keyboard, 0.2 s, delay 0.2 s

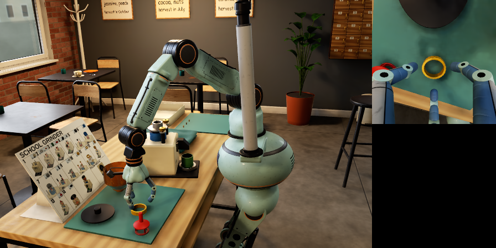R -201 680 1117, 1 100 -1, 41 0 91, 71, tips 0 -44 146, 38 22 147, -37 22 146. Base. Camera 738, -1 33 94, 100 3 0

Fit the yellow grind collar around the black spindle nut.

> f13
